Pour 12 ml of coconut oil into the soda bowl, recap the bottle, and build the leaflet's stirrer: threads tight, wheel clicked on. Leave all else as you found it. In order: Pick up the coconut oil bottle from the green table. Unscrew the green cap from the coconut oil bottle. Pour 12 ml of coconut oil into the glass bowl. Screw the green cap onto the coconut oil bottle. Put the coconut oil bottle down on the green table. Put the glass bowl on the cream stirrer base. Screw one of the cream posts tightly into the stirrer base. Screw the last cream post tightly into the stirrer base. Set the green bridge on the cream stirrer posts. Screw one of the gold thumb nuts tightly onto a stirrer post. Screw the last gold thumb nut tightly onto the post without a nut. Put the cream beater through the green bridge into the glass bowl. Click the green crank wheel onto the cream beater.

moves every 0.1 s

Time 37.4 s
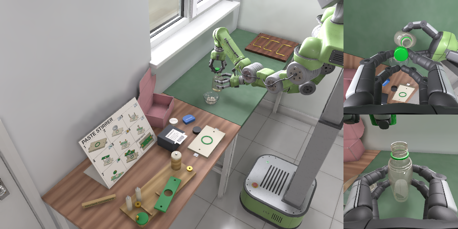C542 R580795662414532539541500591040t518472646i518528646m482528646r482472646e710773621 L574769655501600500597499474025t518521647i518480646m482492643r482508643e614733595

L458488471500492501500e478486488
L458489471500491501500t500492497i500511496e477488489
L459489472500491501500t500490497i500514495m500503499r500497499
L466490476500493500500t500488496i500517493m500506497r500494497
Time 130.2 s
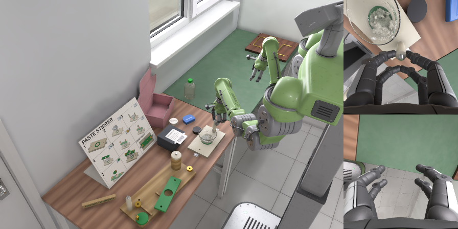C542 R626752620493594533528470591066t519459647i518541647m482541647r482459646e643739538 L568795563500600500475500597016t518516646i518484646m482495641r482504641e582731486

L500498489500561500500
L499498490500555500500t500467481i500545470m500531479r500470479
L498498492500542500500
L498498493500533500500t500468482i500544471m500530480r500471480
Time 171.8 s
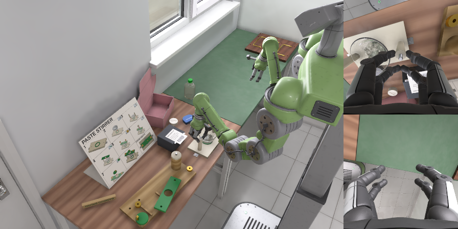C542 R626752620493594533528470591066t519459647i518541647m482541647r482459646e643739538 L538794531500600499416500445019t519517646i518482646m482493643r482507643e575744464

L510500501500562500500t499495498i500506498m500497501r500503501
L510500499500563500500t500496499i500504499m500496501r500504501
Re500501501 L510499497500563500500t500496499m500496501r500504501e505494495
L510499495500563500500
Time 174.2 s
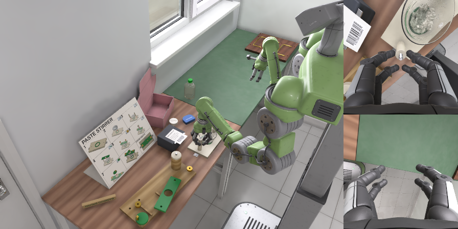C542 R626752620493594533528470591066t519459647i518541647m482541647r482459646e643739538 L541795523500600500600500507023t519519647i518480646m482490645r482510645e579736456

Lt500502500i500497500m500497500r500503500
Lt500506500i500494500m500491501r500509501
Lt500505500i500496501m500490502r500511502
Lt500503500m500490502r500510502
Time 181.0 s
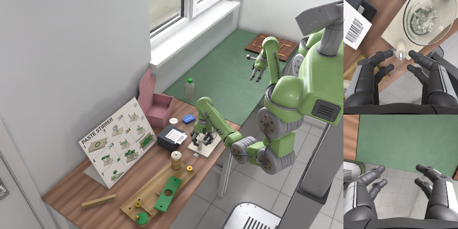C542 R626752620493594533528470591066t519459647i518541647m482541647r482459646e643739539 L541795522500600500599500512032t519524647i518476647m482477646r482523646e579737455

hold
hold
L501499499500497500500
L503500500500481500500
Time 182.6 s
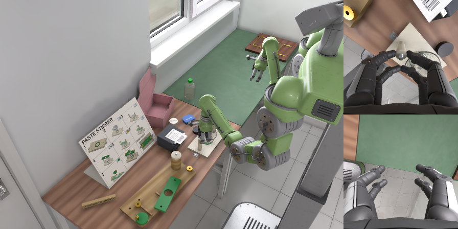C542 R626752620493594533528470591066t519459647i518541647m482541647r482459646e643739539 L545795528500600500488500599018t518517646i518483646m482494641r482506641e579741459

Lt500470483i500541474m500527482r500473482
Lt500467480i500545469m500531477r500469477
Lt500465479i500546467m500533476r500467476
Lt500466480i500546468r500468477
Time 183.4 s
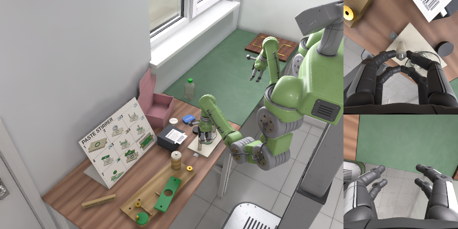C542 R626752620493594533528470591066t519459647i518541647m482541647r482459646e643739538 L545795528500600500488500599017t518516646i518484646m482495641r482505641e579741459

L500498496500513500500t500467481i500545469m500531478r500469478
L500498494500524500500
L500498495500520501500
hold
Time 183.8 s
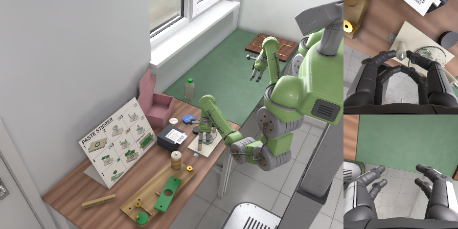C542 R626752620493594533528470591066t519459647i518541647m482541647r482459646e643739538 L545795527500600500511500599017t519517646i518484646m482495641r482505641e579741458

hold
L500498498501500500500
hold
hold
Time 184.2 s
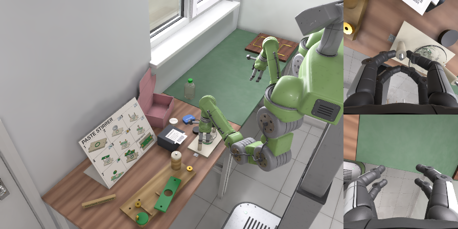C542 R626752620493594533528470591066t519459647i518541647m482541647r482459646e643739538 L545795526500600500512500599017t519517646i518484646m482495641r482505641e580741458

L500498497500511500500
L499498495500522500500
L499498495500527501500
L499498495500525501500
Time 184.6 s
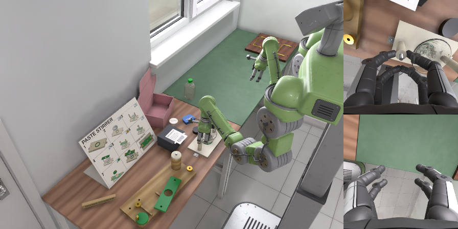C542 R626752620493594533528470591066t519459647i518541647m482541647r482459646e643739538 L545795525500600500535500594017t519516646i518484646m482495641r482505641e580740457

L499498496500516500500
L499498498500507500500
Li500544470
hold
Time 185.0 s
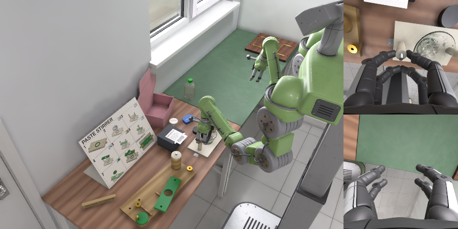C542 R626752620493594533528470591066t519459647i518541647m482541647r482459646e643739538 L544795525500600500548500587017t519516646i518484646m482495641r482505641e580740457

L500498498501501501500
L499498498501508501500
L499498497500514500500
L499498497500512500500
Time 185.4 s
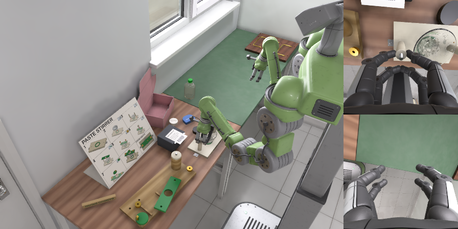C542 R626752620493594533528470591066t519459647i518541647m482541647r482459646e643739538 L544795525500600500554500584017t520516646i518484646m482495641r482505641e580740456

hold
hold
hold
Lt498474487i501536480m500524485r500476485
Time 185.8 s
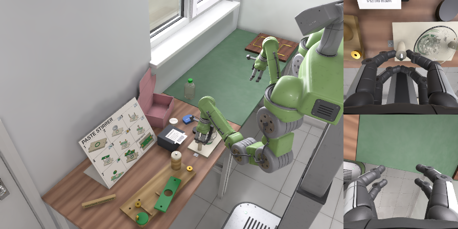C542 R626752620493594533528470591066t519459647i518541647m482541647r482459646e643739538 L544795524500600500559500580017t520516646i518484646m482495641r482505641e580739456

Lt499491497i500513495m500509496r500491496
Lt500501500i500500501m500500501r500500501
Lt500501500i500499500m500499500r500501500
Lt500501499i500499499m500499499r500501499
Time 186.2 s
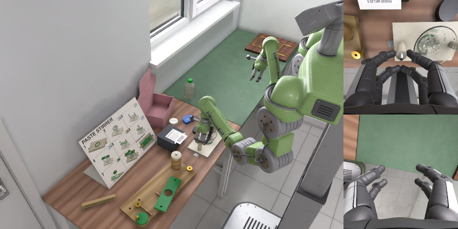C542 R626752620493594533528470591066t519459647i518541647m482541647r482459646e643739538 L544795524500600500560500580021t520519646i518482647m482493643r482507643e580739456

Lt500501499i500498499m500499499r500501499
Lt500505500i500495500m500492501r500508501
Lt499509500i500492500m500486503r500514503
Lt499507501i500494501m500485504r500515504
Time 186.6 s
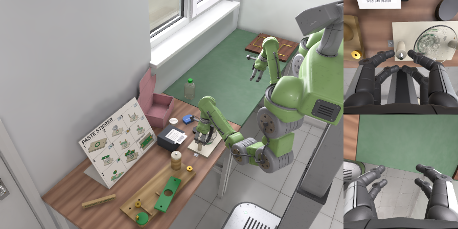C542 R626752620493594533528470591066t519459647i518541647m482541647r482459646e643739539 L544795524500600500560500580030t520524646i518478646m482487643r482513643e580739456

Lt499502500m500488503r500512503
Lm500493502r500507502
Lt499499500m500496501r500504501
hold
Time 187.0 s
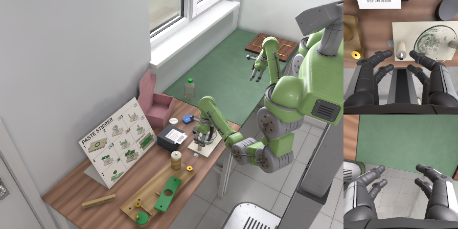C542 R626752620493594533528470591066t519459647i518541647m482541647r482459646e643739539 L544795524500600500560500580036t519526646i518474647m482476646r482524646e580739456

hold
L500501500500495500500t500496500i500506499m500505500r500495500
L501502501500491500500t500490500i500512499m500511500r500489500
L501501500500492500500t500489500i500512500m500512500r500489500
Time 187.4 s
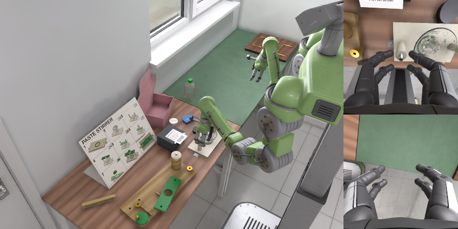C542 R626752620493594533528470591066t519459647i518541647m482541647r482459646e643739539 L544795525500600500556500583032t518524646i518476647m482477646r482523646e580740457

Lt500497500i500501500m500501500r500499500
Lt500492496i500514494m500513494r500487494
Lt500479489i500533482m500529483r500471483
Lt500468481i500546468m500543470r500457470
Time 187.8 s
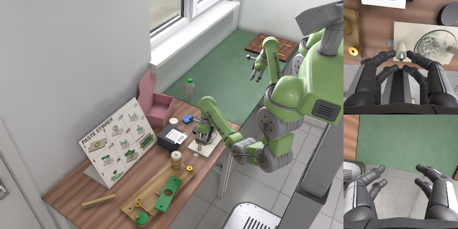C542 R626752620493594533528470591066t519459647i518541647m482541647r482459646e643739539 L544795525500600500552500585020t518518646i518482646m482488644r482512644e580740457

L500499499500502500500m500532476r500468476
L500498498500511500500t500467481i500545469m500532477r500468478
L499498496500521500500
L498498496501526500500
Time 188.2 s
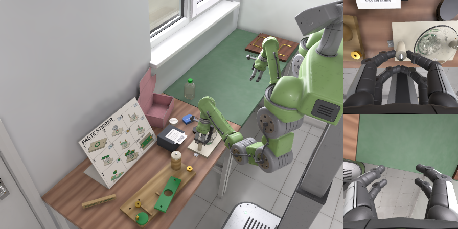C542 R626752620493594533528470591066t519459647i518541647m482541647r482459646e643739539 L544796524500600499564500577017t519516645i518484645m482495641r482505641e580739456

L497498496501525500500r500468477
L498498497501517500500
hold
hold
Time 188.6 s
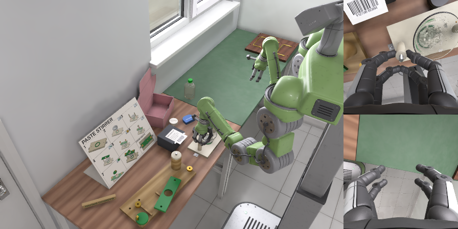C542 R626752620493594533528470591066t519459647i518541647m482541647r482459646e643739539 L543796524500600500580500560016t520516645i518484645m482495641r482504641e580739456

L501499498500501501500
hold
hold
Lt498475487i501537479m500526484r500475484
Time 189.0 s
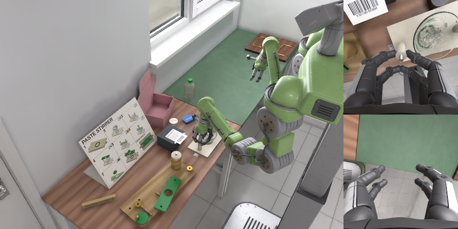C542 R626752620493594533528470591066t519459647i518541647m482541647r482459646e643739538 L543796524500600500580501560016t520516645i518484645m482495641r482504641e580739456

Lt499491497i500514495m500510496r500491496
Lt500501500i500500501m500500501r500500501
Lt500501500i500499500m500499500r500501500
Lt500501499i500499499m500499499r500501499
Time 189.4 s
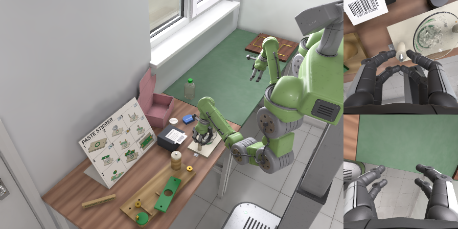C542 R626752620493594533528470591066t519459647i518541647m482541647r482459646e643739538 L543795524499600500580500559021t520519646i518482646m482493643r482506642e580739456

Lt500501500i500498499m500499499r500501499
Lt500506500i500495500m500492501r500508501
Lt499509501i500493500m500487503r500514503
L500499499t499507501i500494501m500485504r500515504
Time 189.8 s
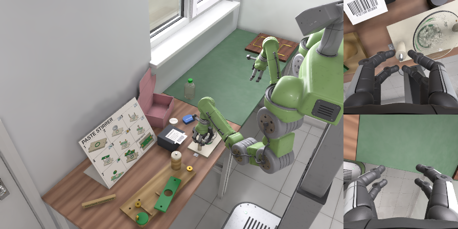C542 R626752620493594533528470591066t519459647i518541647m482541647r482459646e643739539 L543795523500600500581500559030t520524646i518478646m482487643r482513643e580739456

Lt499502501m500488503r500512503
Lr500507502
Lm500496501r500504501
hold
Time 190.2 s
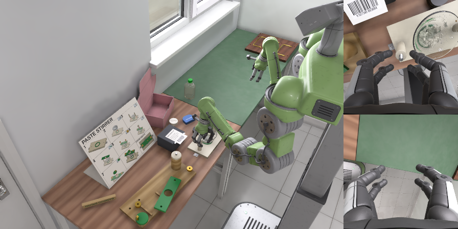C542 R626752620493594533528470591066t519459647i518541647m482541647r482459646e643739539 L543795524500600500581500559036t519526647i518474647m482476646r482524646e580739456

hold
L500497499
L501493499m500499500
L501486498
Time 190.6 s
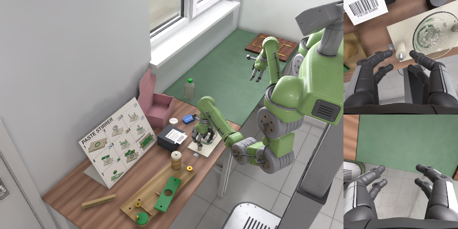C542 R626752620493594533528470591066t519459647i518541647m482541647r482459646e643739539 L543794524500600500581500559036t519526647i518474647m482475646r482525646e580738456

L500481498
L497478496502497500500
L492478491503493502500t499503500i500497500m500497500r500504500
L485483483506486504500t499509500i500491500m500491500r500509500
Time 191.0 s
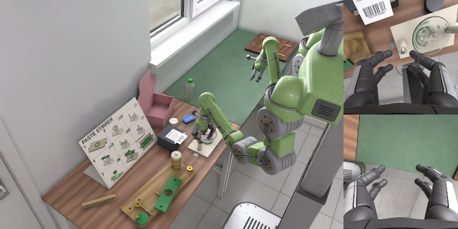C542 R626752620493594533528470591066t519459647i518541647m482541647r482459646e643739539 L542786522498600502578500563036t519526647i518474647m482474646r482526646e580737454

L478488476509479506500t500514500i500486500m500486500r500514500
L470494468511472507500t500514500i500485500m500485500r500515500
L465497464512468507500m500490500
L462498462511466506500
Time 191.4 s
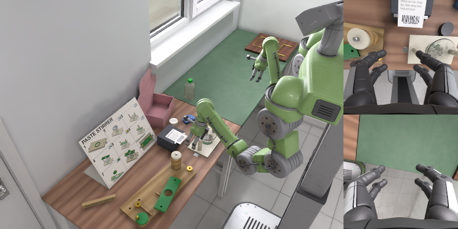C542 R626752620493594533528470591066t519459647i518541647m482541647r482459646e643739539 L530783511487598514550494586066t518541647i518459647m482459647r482541646e584741443

L462498462509466505500
L463499462507466504500
L465500461505466502500
L466501459504466500500
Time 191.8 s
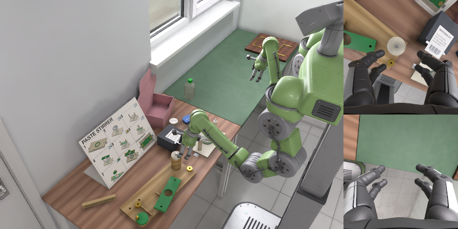C542 R626752620493594533528470591066t519459647i518541647m482541647r482459646e643739539 L514782496475595516505485599070t518543647i518457647m482458646r482543646e586744438

L468502458503466498500
L471504456502466497500
L473506455501466496500
L477509453500466494500
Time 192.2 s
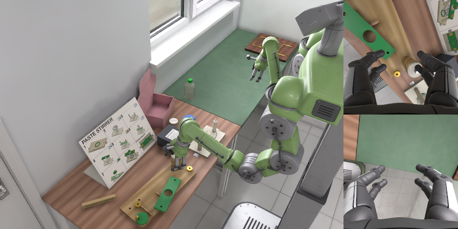C542 R626752620493594533528470591066t519459647i518541647m482541647r482459646e643739539 L503783480473596508463482591070t518543647i518457647m482458646r482543646e583744438

L481511453500466492500
L487514453499466491500
L491516454498468490500
L495514461498473491500
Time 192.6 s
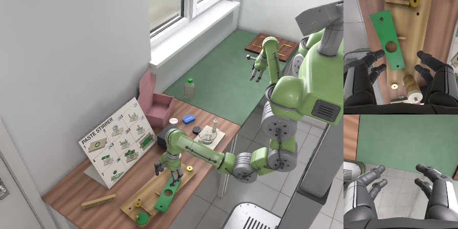C542 R626752620493594533528470591066t519459647i518541647m482541647r482459646e643739539 L495790459485599496419491559070t518543647i518457647m482458646r482543646e576744438

L498511470499479494500
L500507481499487496500
L501505489499493498500
L500501495499497499500
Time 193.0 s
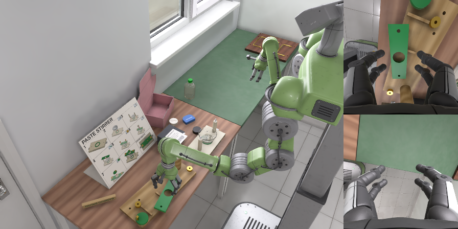C542 R626752620493594533528470591066t519459647i518541647m482541647r482459646e643739539 L495793450494600493408497540070t518543647i518457647m482458646r482543646e573743437

hold
hold
hold
hold
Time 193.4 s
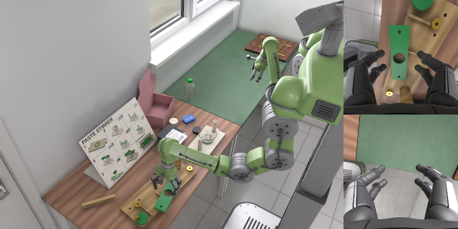C542 R626752620493594533528470591066t519459647i518541647m482541647r482459646e643739539 L495794449494599492408498539070t518543647i518457647m482458646r482543646e572743437

L501505499
L502512499
L503523500501500500500
L503530500501500499500
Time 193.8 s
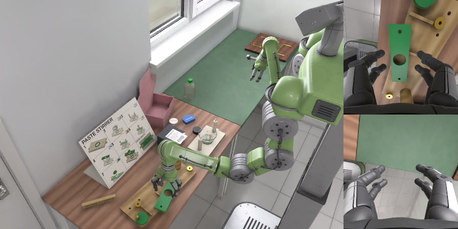C542 R626752620493594533528470591066t519459647i518541647m482541647r482459646e643739539 L495798449494600492408498539070t518543647i518457647m482458646r482543646e573745437

L502531500
L501526499
L501518499
L501510499
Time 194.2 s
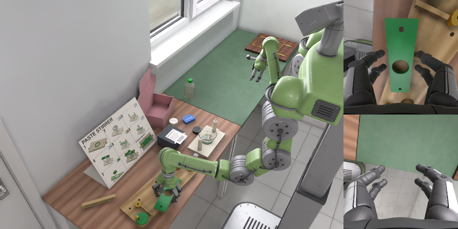C542 R626752620493594533528470591066t519459647i518541647m482541647r482459646e643739539 L495809449495600493408499539070t518543647i518457647m482458646r482543646e573747437

L501504499
hold
hold
Lt500497500i500503500m500503500r500497500
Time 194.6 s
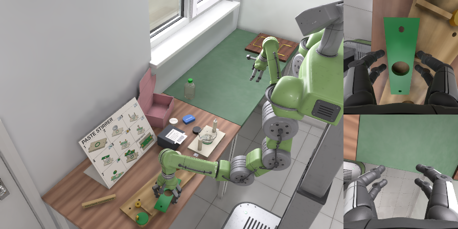C542 R626752620493594533528470591066t519459647i518541647m482541647r482459646e643739539 L495811449495600493408498539070t518543647i518457647m482458646r482543646e574747437

Lt500491500i500508500m500508500r500491500
Lt500499500i500502500m500502500r500498500
Lt500492499i500512499m500512499r500488499
Lt500498500i500502500m500502500r500498500
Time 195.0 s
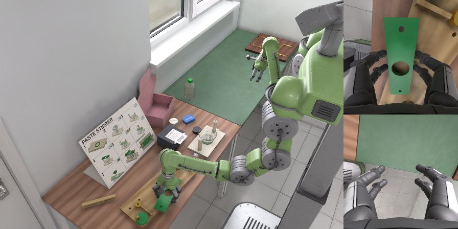C542 R626752620493594533528470591066t519459647i518541647m482541647r482459646e643739539 L495811449495600493408498539060t518538647i518462647m482463646r482537646e574747437

Lt500495500i500505500m500505500r500495500
Lt500495499i500508499m500509499r500491499
Lt500485497i500524495m500524495r500477495
Lt500476493i500536488m500536488r500464489
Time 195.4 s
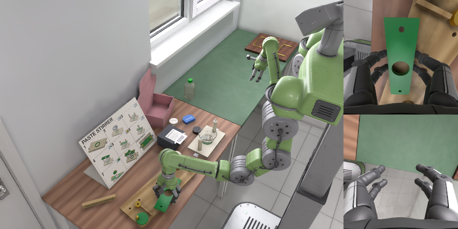C542 R626752620493594533528470591066t519459647i518541647m482541647r482459646e643739539 L495811449495600493408498539053t518535646i518465647m482466647r482535646e574747437

Lt500474492i500537486m500538486r500462487
Li500536487m500536487
Lr500463487
hold
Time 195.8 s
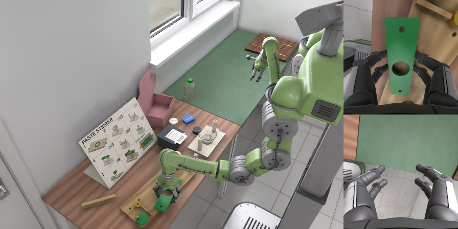C542 R626752620493594533528470591066t519459647i518541647m482541647r482459646e643739539 L495811449495600493408498539052t518534646i518467646m482467646r482534646e574747437

hold
L500497500
L501494500
L502488501
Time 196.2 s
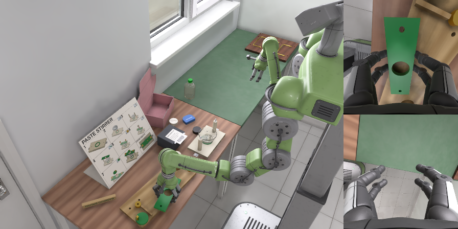C542 R626752620493594533528470591066t519459647i518541647m482541647r482459646e643739539 L495810449495600493408498539052t518534646i518467646m482467646r482534646e574747437

L505483502
L512477507
L520475512501501500500
L527474520501502499500
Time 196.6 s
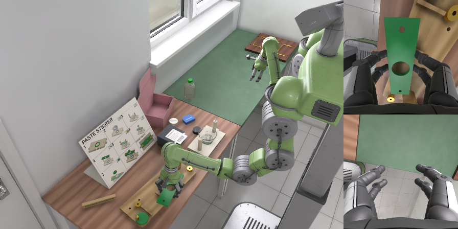C542 R626752620494594534528470591066t519459647i518541647m482541647r482459646e643739539 L500802452495600493408498539052t518534646i518467646m482467646r482534646e577746437

L532476526501502499500
L534477532501503499500
L534479535501503498500
L532481538501503498500
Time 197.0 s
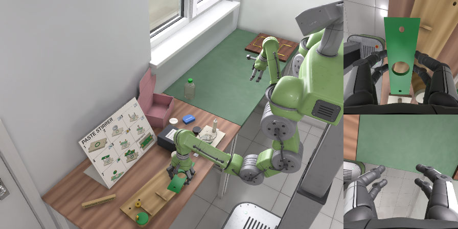C542 R626752620493594533528470591066t519459647i518541647m482541647r482459646e643739539 L513792465495600494410498543052t518534646i518467646m482467646r482534646e585744436

L530483540501503498500
L528484542501503499500
L526485544502503499500
L524486546502503499500
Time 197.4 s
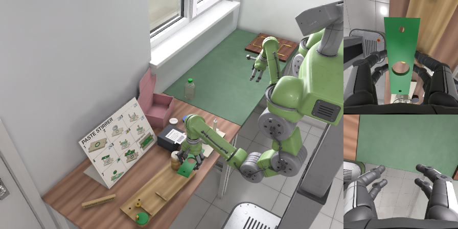C542 R626752620493594533528470591066t519459647i518541647m482541647r482459646e643739539 L525786482496600495411499547052t518534646i518467646m482467646r482534646e586742438

L522488548502503498500
L521491548502502499500
L519492549503502499500
L519494549503503499500
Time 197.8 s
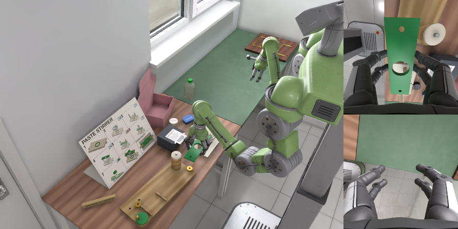C542 R626752620493594533528470591066t519459647i518541647m482541647r482459646e643739539 L533782502497600497413499549051t518534646i518467646m482467646r482534646e582741446

L518496550502503499500
L518498550502503499500
L518500550502503499500
L519503548502503499500
